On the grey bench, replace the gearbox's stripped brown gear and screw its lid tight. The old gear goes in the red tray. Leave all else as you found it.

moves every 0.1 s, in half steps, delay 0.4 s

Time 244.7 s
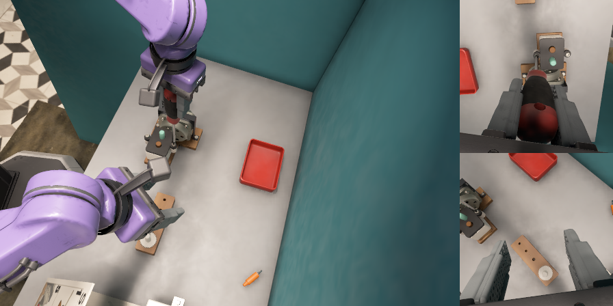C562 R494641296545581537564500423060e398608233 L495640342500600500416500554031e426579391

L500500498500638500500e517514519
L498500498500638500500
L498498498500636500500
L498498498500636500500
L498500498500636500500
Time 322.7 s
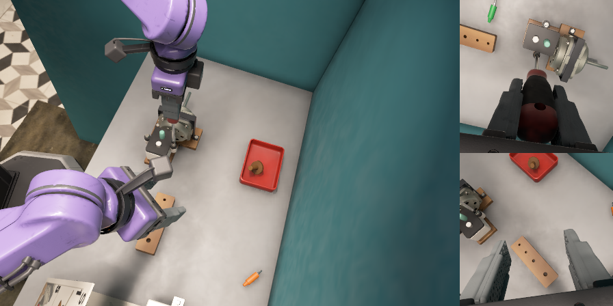C562 R494641297545581537565500424060e398607233 L494640341500600500507500600031e430582395

L500504502502408500500
L500508502500458498500
L500510500500530500500
L500506500498586500500
L500504498500622500500
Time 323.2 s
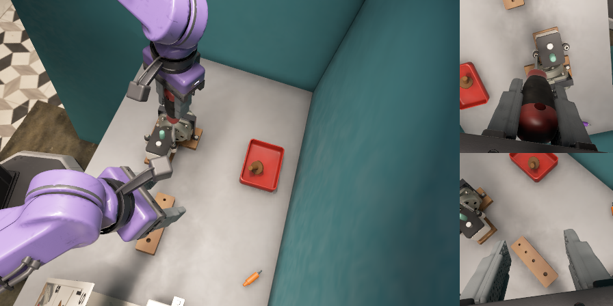C562 R494641297545581538565500424060e398607233 L494640342499600500417499555031e427580391

L500504498500634502500
L500504498500638502500
L498504498500640502500
L498504500498640502500e517516523
L498504500500640502500
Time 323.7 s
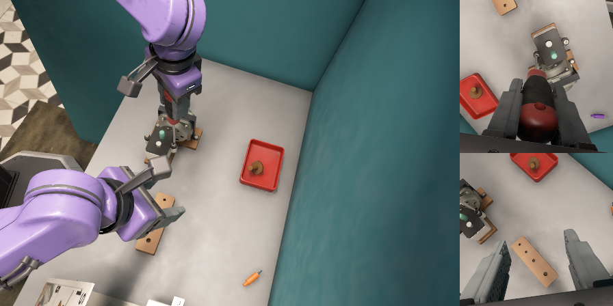C562 R494641297545581538565500424060e398607233 L495641341501600500456500590031e428580393

L498504500500638502500
L498504500500640502500
L498504500500640502500
L496504502500640502500e519520519
L496504502500640502500
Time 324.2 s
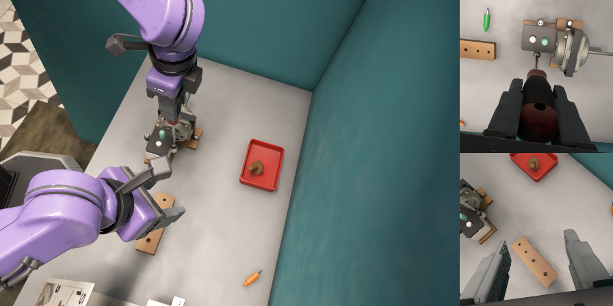C562 R494641297545581538564500424060e398607233 L494641341501600500553500585031e431583396

L498504502500638502500
L498504504500638502500
L498502504500632502500e515524515
L498498502500596500500
L500492502500544500500
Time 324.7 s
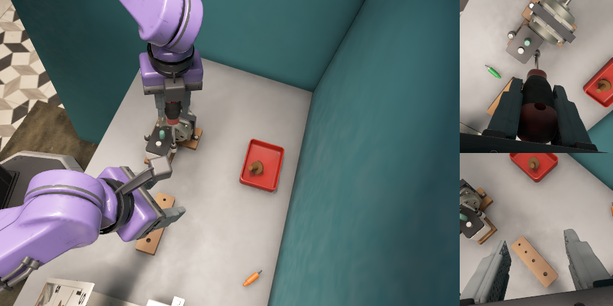C562 R494641297545581538565500424060e398607233 L494641341500600500600500500031e434586400

L500492502500472500500
L500492500502414500500
L500496498502380500500
L502498498500366500500e489486484
L502500500500364500500
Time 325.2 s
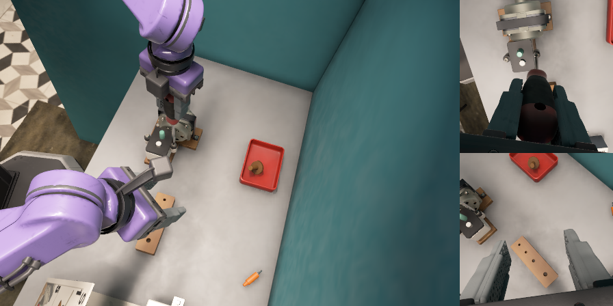C562 R494641297545581538565500424060e398607233 L494640341500600500585500447031e436589402

L502500502500362500500
L502498502500364500500
L500498502500364500500
L500498502500364500500
L500500502500362500500e490488488
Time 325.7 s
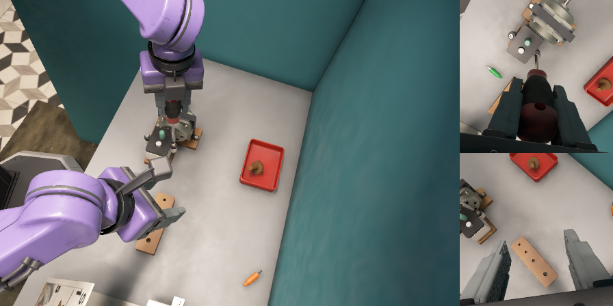C562 R494641297545581538565500424060e398607233 L494640341500600500592500538031e433585399

L502500502500362500500
L502498502500362500500
L500498502500364500500
L500498502500364500500
L498498502502364500500
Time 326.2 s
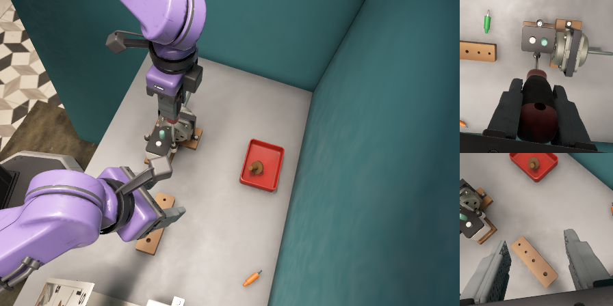C562 R494641297545581538565500424060e398607233 L494640341500600500517500599031e430582395

L500500502502370500500
L500504502500408500500
L500510502500458500500
L498510500500530500500
L500506500500586500500e513508518
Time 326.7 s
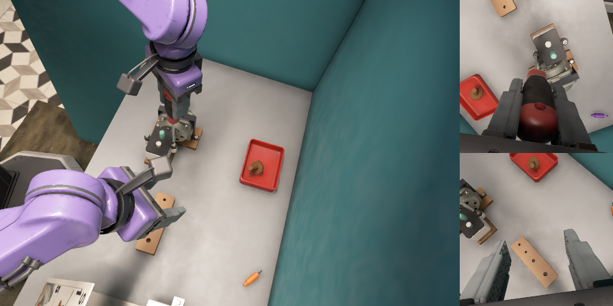C562 R494641297545581538565500424060e398607233 L494640341499600500426499567031e427580391

L500504498500622500500
L500504498500634502500
L500504500498638502500
L500504500498638502500
L498504500498640502500
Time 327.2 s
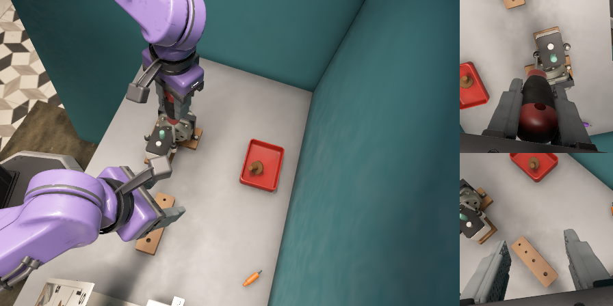C562 R494641297545581538565500424060e398607233 L494641341501600501439500579031e428580392

L498504498500640502500
L498504498500640502500e519520519
L498504498500640502500
L496504500500638502500
L496504502500638502500
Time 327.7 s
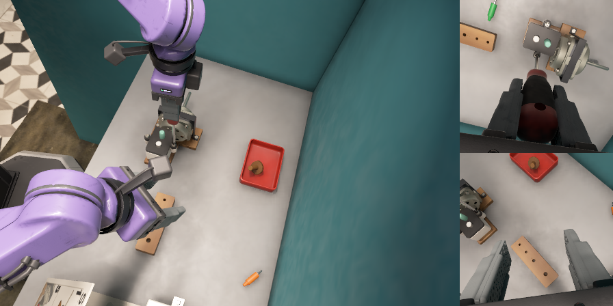C562 R494641297545581538565500424060e398607233 L494641341501600500535500594031e431582396

L496504502500638502500e517522519
L498504502500640502500
L498504502500640502500
L498504504500632502500
L498502504500594500500
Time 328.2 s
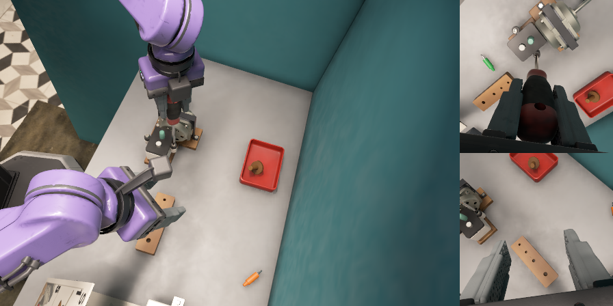C562 R494641297545581538565500424060e398607233 L494641341501600500598499520031e434585400

L500502502500550500500
L500502502
hold
L500502502502502500500
hold
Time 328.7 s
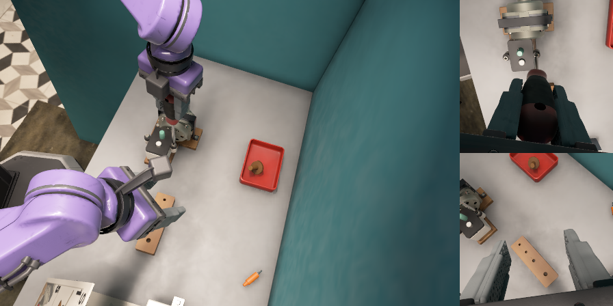C562 R494641297545581538565500424060e398607233 L494641341500600499582499443031e436589403

hold
L500498502
L500492502502492500500
L500492500502454500500
L500492500502412500500e492490488
L500496498502378500500e488488486
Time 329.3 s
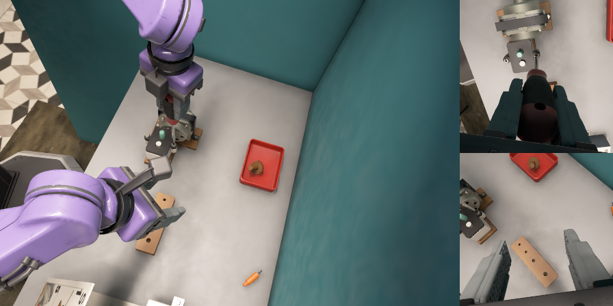C562 R494641297545581538565500424060e398607233 L494641341500600500581500442031e436589402

L502498500500366500500
L502500500500364500500
L502500500500364500500
L502498500500364500500
L500498500500362500500e488488486
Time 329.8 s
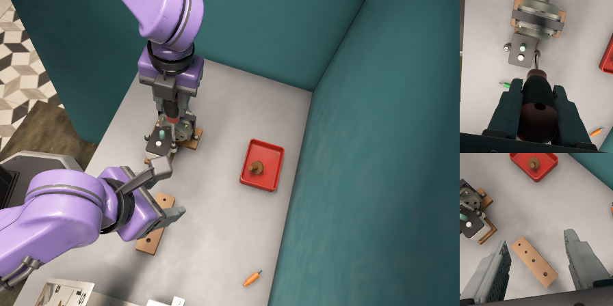C562 R494641297545581538565500424060e398607233 L494640341500600500600500499031e434587400

L502498502500362500500
L502498502500362500500
L502498504500364500500
L500498504502364500500
L500498502502364500500
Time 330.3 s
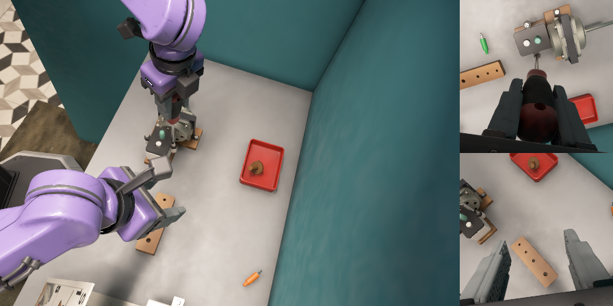C562 R494641297545581538565500424060e398607233 L494640341500600500554500584031e432583397

L500500502502362500500e488492486
L500500502500362498500
L498502504500370498500
L498504502500408500500
L498508502500460500500
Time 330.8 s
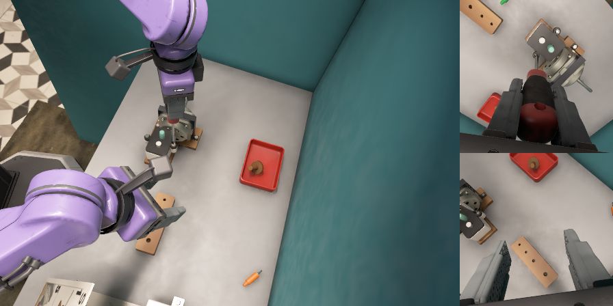C562 R494641297545581538565500424060e398607233 L495640341499600500457499590031e428581392

L500508498500530500500
L500506498500586500500
L500504498500622502500
L500504498498634502500
L500504498498638502500
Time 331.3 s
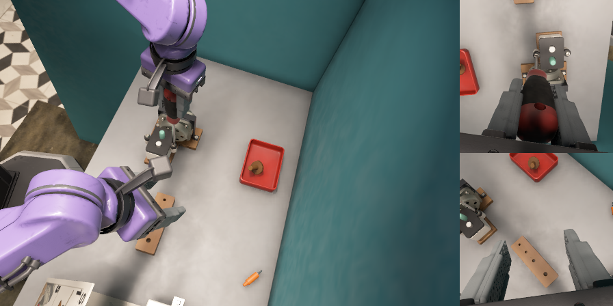C562 R494641297545581538565500424060e398607233 L494641342500600500417500555031e427579391

L498504498498640502500e519516523
L498504498500640502500
L498504500500640502500
L498504500500638502500
L498504500500640502500
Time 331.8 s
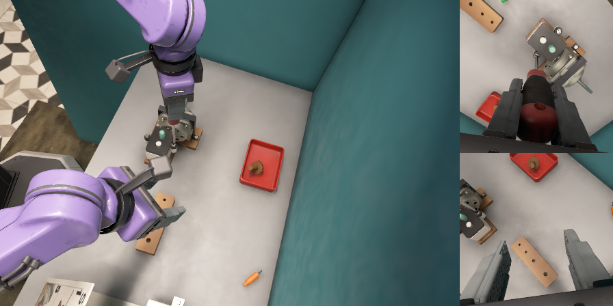C562 R494641297545581538565500424060e398607233 L495641341501600500495500600031e429581394

L498504500500640502500e519520519
L498504502500640502500
L498504502500640502500
L498504504500638502500
L498504502500638502500e515526515
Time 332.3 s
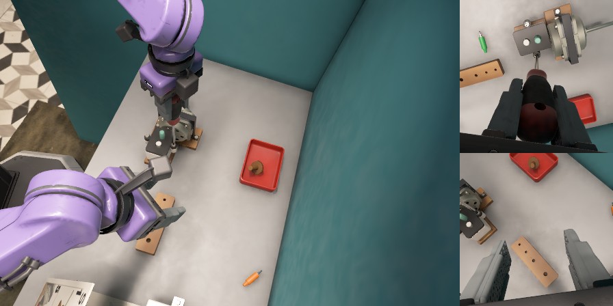C562 R494641297545581538565500424060e398607233 L494641341501600500582499557031e432584398

L498502504500632502500
L498502502500594502500
L500502504500552502500
hold
hold
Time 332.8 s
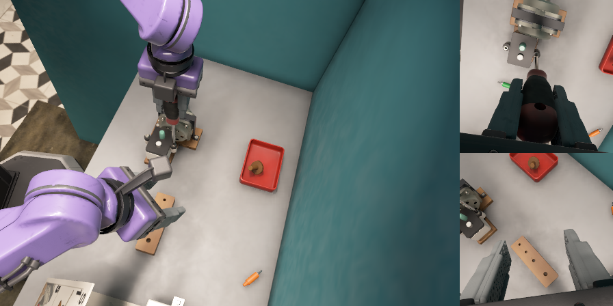C562 R494641297545581538564500424060e398607233 L494641341500600500592500461031e436588402

hold
L498496500
L498488502502498500500
L490480504502484500500
L480476507500466500500
L462482507500454500500
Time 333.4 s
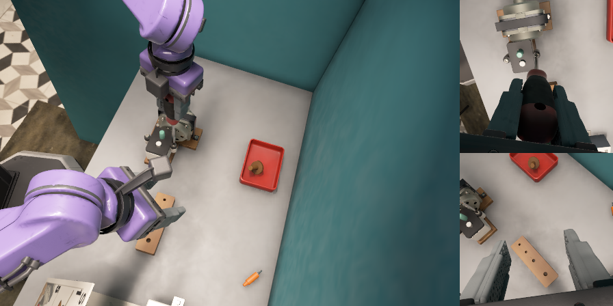C562 R494641297545581538565500424060e398607233 L494641341500600500581500442031e436589402

L448488508500450500500
L440494514500450500500e484456547
L443498518500450502500
L453504518500450502500
L464506513500446502500
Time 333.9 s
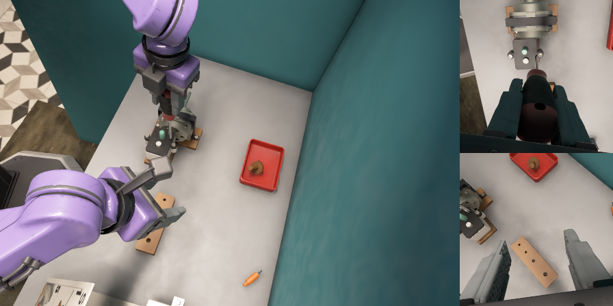C562 R494641297545581538565500424060e398607233 L490638342500600500591500458031e434583406

L478506507500426500500
L490502502500402500500
L498500500502384500500e477472479
L502498500500378500500
L502498502500376500500
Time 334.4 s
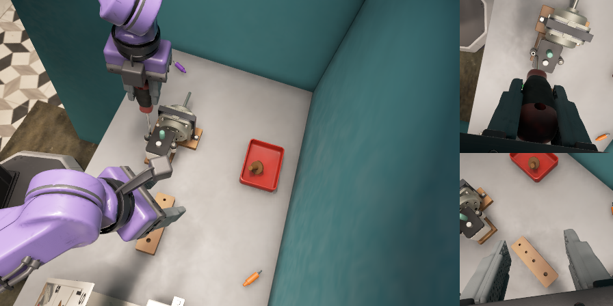C562 R494641297545581538565500424060e398607233 L480638345500600500600500495031e430575413

L504500502500376500500
L502500502500376500500
L502498502500376500500e473480467
L500498502500374498500
L500498502502374500500
